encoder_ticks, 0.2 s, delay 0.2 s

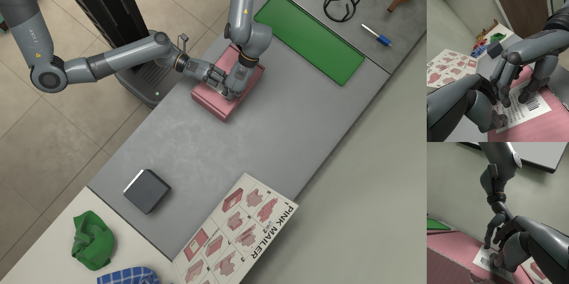R joints 23 38 -62 108 127 51 -74, 557 -10 107, 71 29 -64, 66 1 75, 20, tips 17 29 123, 25 66 124, 6 66 124, -13 40 67. L joints 69 37 -84 79 99 -37 -32, 604 -9 99, 1 -1 -100, -22 98 -1, 31, tips 16 -23 123, 26 -71 124, 6 -70 125, -13 -40 67. Torso joints 806. Base. Camera 755 -300 1011, -8 11 -99, 77 64 1
2306,2486,1343,3277,3489,2628,1208,20,17,29,123,25,66,124,6,66,124,-13,40,67,2832,2468,1098,2952,3176,1632,1684,31,16,-23,123,26,-71,124,6,-70,125,-13,-40,67,806,0,0,2048

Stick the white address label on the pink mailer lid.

2299,2488,1339,3281,3479,2629,1213,26,17,23,125,25,66,124,6,66,125,-13,40,67,2828,2465,1099,2944,3181,1630,1675,33,15,-22,124,26,-71,124,6,-71,125,-13,-40,67,805,0,0,2048
